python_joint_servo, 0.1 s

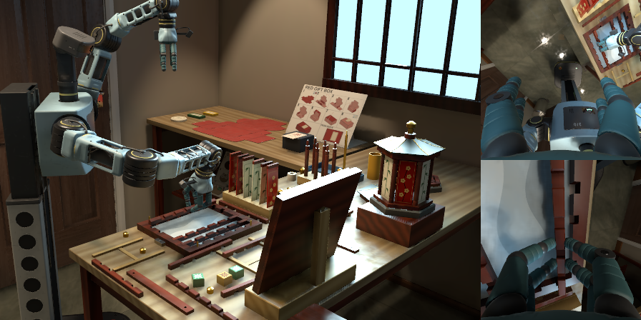R joints 77 44 -86 93 99 -82 -75, 464 -138 48, -19 26 -95, -50 80 32, 8, tips 18 -13 130, 19 12 129, -19 12 129, -19 -12 130. L joints 164 10 -134 62 -20 112 -54, 395 114 504, 0 0 -100, 0 -100 0, 112, tips 19 66 131, 19 -66 131, -19 -66 131, -19 66 131. Torso joints 662. Base. Camera 303 -1849 765, 17 94 -30, 98 -18 2
right.servo_j([1.348, 0.764, -1.493, 1.617, 1.727, -1.428, -1.316])
right.gripper.move(0.008)
right.move_thumb(0.018, -0.013, 0.130)
right.move_index(0.019, 0.012, 0.129)
right.move_middle(-0.019, 0.012, 0.129)
right.move_ring(-0.019, -0.012, 0.130)
left.servo_j([2.859, 0.178, -2.347, 1.088, -0.351, 1.954, -0.951])
left.gripper.move(0.112)
left.move_thumb(0.019, 0.066, 0.131)
left.move_index(0.019, -0.066, 0.131)
left.move_middle(-0.019, -0.066, 0.131)
left.move_ring(-0.019, 0.066, 0.131)
torso.move(0.662)
base.move(0.000, 0.000, 0.000)

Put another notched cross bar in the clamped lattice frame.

right.servo_j([1.346, 0.748, -1.500, 1.597, 1.726, -1.438, -1.316])
right.gripper.move(0.000)
right.move_thumb(0.018, -0.002, 0.125)
right.move_index(0.019, -0.007, 0.120)
right.move_middle(-0.019, -0.007, 0.120)
right.move_ring(-0.019, 0.009, 0.119)
